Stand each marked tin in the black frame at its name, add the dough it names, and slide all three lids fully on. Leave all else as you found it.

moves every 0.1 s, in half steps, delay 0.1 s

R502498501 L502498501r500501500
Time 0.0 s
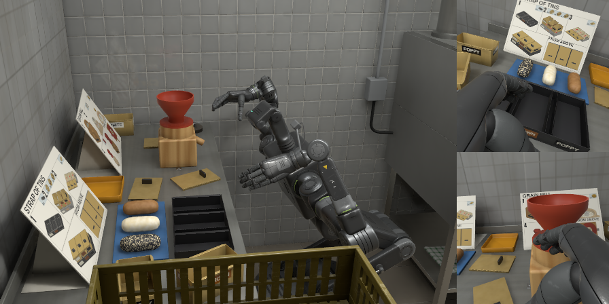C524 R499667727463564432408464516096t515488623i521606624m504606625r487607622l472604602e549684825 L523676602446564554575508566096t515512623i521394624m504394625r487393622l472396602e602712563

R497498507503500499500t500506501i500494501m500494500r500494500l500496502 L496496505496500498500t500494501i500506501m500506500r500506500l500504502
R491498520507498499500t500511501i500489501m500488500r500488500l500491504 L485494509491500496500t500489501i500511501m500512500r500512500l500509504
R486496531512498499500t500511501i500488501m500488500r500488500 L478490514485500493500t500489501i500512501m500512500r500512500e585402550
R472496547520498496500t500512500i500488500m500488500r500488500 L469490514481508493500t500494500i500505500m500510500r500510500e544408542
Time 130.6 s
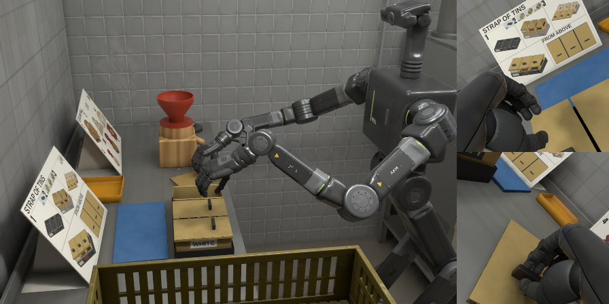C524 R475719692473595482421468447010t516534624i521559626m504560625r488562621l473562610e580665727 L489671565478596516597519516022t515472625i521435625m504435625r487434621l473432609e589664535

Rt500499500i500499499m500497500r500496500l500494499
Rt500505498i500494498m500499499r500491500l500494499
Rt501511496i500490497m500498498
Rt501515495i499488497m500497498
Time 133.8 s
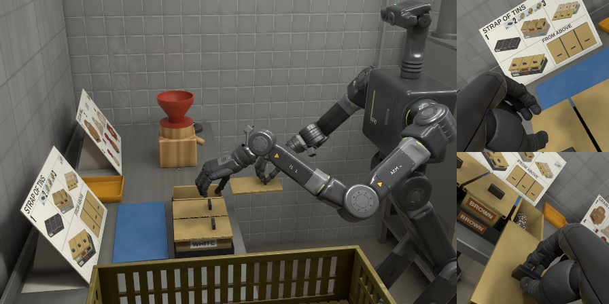C524 R534694630468595496406468489006t515536624i521556626m504558625r488550621l473552609e588685707 L489671565478596516597519516022t515472625i521435625m504435625r487434621l473432609e589664535

hold
R501498503
R501500503
hold
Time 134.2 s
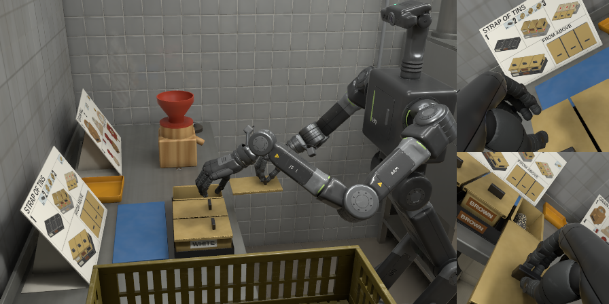C524 R533694630468595496406468488006t515536624i521556626m504558625r488550621l473552609e588685707 L489671565478596516597519516022t515472625i521435625m504435625r487434621l473432609e589664535

hold
hold
R487502499
R471508496499502502500
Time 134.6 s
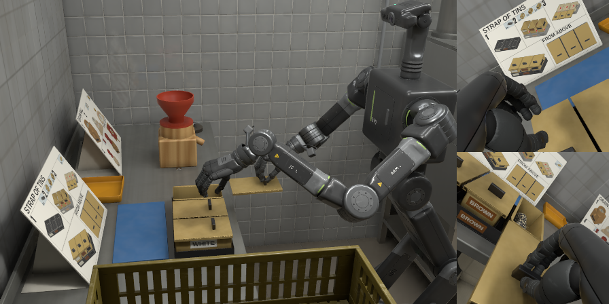C524 R533695630468595496406468488006t515536624i521556626m504558625r488550621l473552609e588685708 L489671565478596516597519516022t515472625i521435625m504435625r487434621l473432609e589664535

R463510494
R465508495
R470506497
R477504498
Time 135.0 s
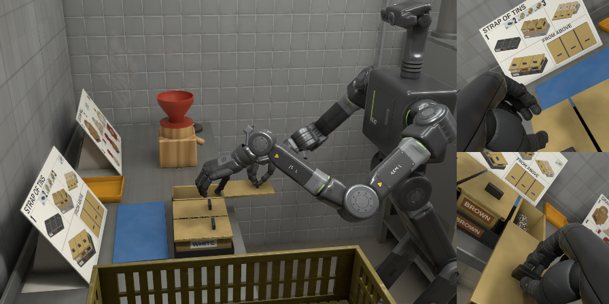C524 R526697629468595496406468489006t515536624i521556626m504558625r488550621l473552609e587685706 L489671565478596516597519516022t515472625i521435625m504435625r487434621l473432609e589664535

R478506499
R477506498
R470504497499500502500e486492496
R464498497498500504500e483490494
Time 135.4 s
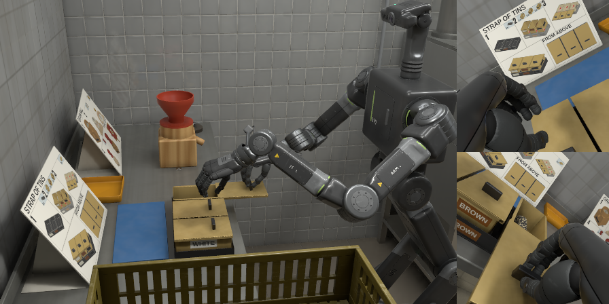C524 R520699629468595496406467489006t515536624i521556626m504558625r488550621l473552609e586684705 L489671565478596516597519516022t515472625i521435625m504435625r487434621l473432609e589664535

R452496495e479488488
R442496493e476486480
R435496492e472482478
R435498492e473482477
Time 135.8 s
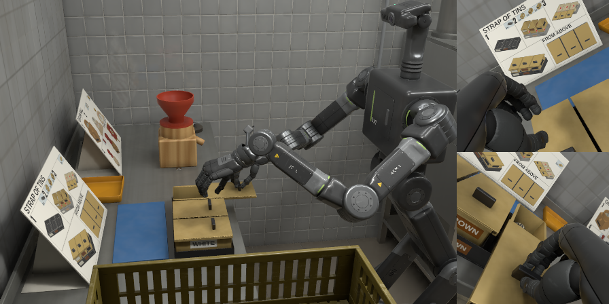C524 R509699627467594496406466490006t515536624i521556626m504558625r488550621l473552609e582682703 L489670565478596516597519516022t515472625i521435625m504435625r487434621l473432609e589664535

R434496494e473482477
R435496492499500502500i499489496m501495498e472482474
R434498494e473480472
R434498494e474480470
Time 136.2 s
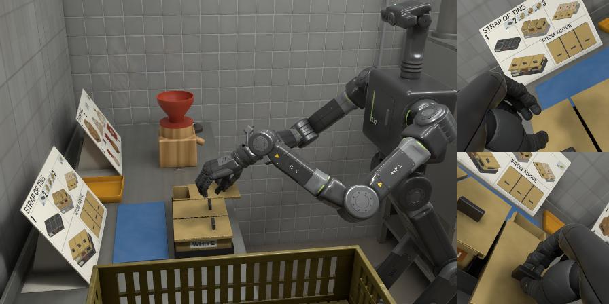C524 R495699625466594496407466489006t515536624i521556626m504558625r488550621l473552609e576678698 L489671565478596516597519516022t515472625i521435625m504435625r487434621l473432609e589664535

R443498496e477480474
R453498496e481484478
R466498497e486486483
R474498499
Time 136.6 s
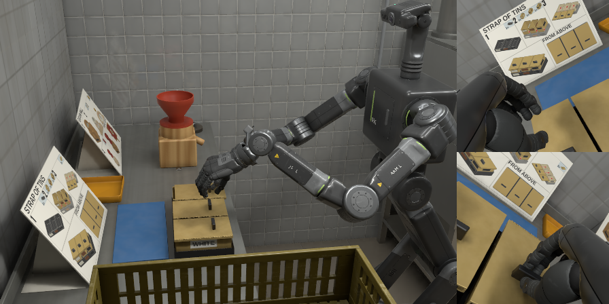C524 R484699624466594496407466490006t516536624i521556626m505557625r488550621l473552609e571674693 L489671565478596516597519516022t515472625i521435625m504435625r487434621l473432609e589664535

R487498500
hold
Ri499492497m500498499
hold
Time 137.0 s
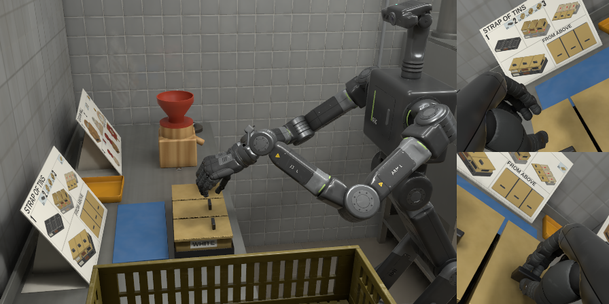C524 R482699624466594496407466490006t515534624i521554626m505556625r488550621l473552609e570672691 L490670565478596516597519516022t515472625i521435625m504435625r487434621l473432609e589664535

Rt502512497i500494498m500499499 L502496501
Rt501504499i500498499 L513482501
Rt500499500i500501500m500501500r500501500l500501500 L524464500
Ri500502500m500502500r500502500l500502500 L540440499
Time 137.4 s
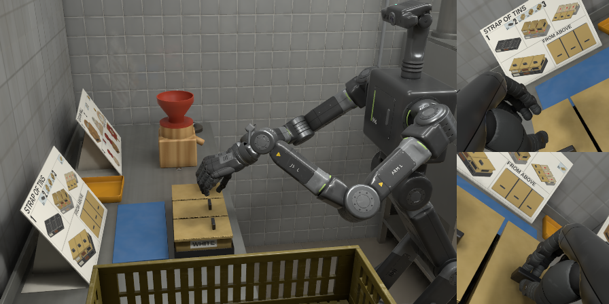C524 R482699624466594496407466490008t515532625i521554625m505556624r488550621l473552609e570672691 L491668565478596516597519516022t515472625i521435625m504435625r487434621l473432609e589664534

R497498501t500500499i500503500m500503500r500503500l500503500 L554422498500502500500
R499486502501502503500t501500499i500503500m500503500r500503500l500503500 L562412500
R504466502t501497499i500507500m500506500r500507500l500507500 L563408498501502498500
R513440501498498504500t501497500i500509500m500506501r500508500l500509500 L562410500
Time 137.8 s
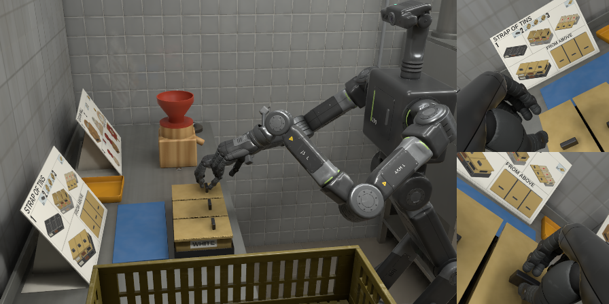C524 R481697624466594496407465490015t515528624i521557625m504559624r488554621l473556609e569672690 L501653564478596517597519516022t515472625i521435625m504435625r487434621l473432609e590661530

R523420502498496504500t500498500m500505501r500509500 L557418500501502498500
R535412505498498504500t500500501r500508500l499508500 L546440501
R542406504496500505500t500502500e488480516 L530460501
R549406503496498505500e489480519 L515478500
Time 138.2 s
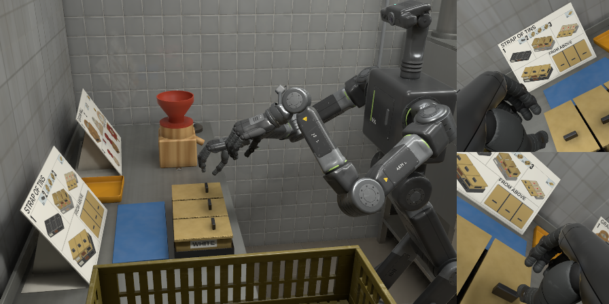C524 R487679624462592494408462489023t515526625i521565625m504565625r488565621l472567609e567669694 L512638564479596517597519515022t515472625i521435625m504435625r487434621l473432609e588654527

R551410504496494505500e489480519
R548416505496492505500
R541426506497492503500
R531444504497492501500
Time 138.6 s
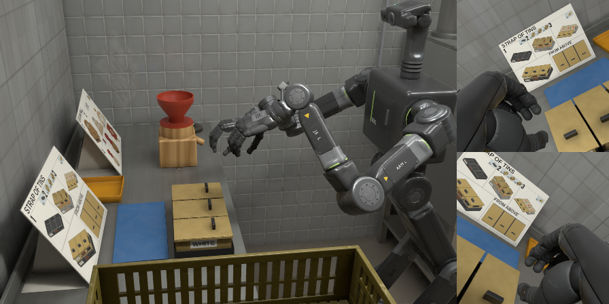C524 R495663624460591490410459487022t515528624i521565625m504565625r488566621l472568609e566666697 L512637564479596518597518515022t515472625i521435625m504435625r487434621l473432609e588653527

R523460502
R513482501500498500500
hold
hold
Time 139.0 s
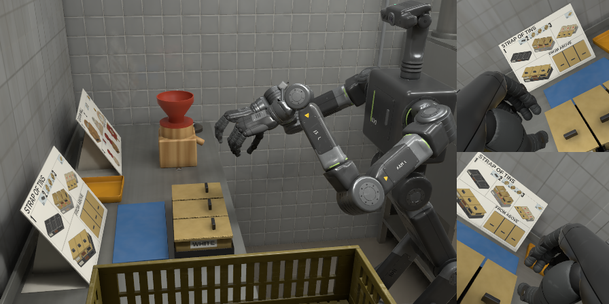C524 R499657624460591488411458484022t515528624i521565625m504565625r488566621l472568609e565664698 L512637564479596518597518515022t515472625i521435625m504435625r487434621l473432609e588653527

hold
hold
L504498502
hold
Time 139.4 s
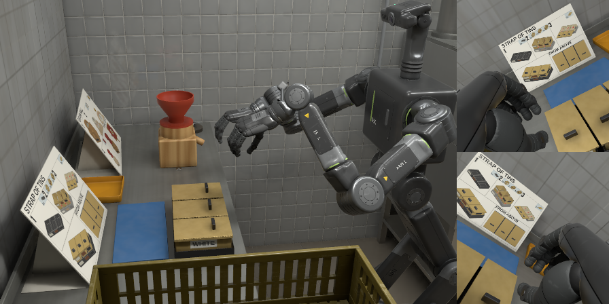C524 R499657624460591488410458484022t515528624i521565625m504565625r488566621l472568609e565664698 L512637564479596518597518515022t515472625i521435625m504435625r487434621l473432609e588653527

hold
hold
hold
hold
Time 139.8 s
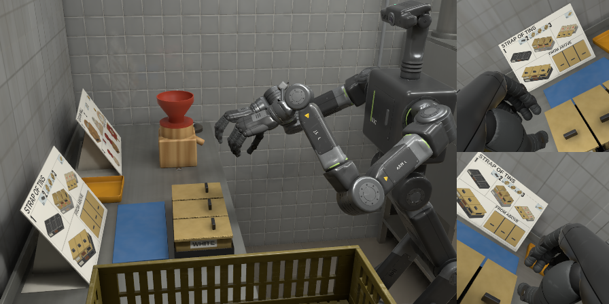C524 R499657624460591488410458484022t515528624i521565625m504565625r488566621l472568609e565664698 L512637564479596518597518515022t515472625i521435625m504435625r487434621l473432609e588653527

done
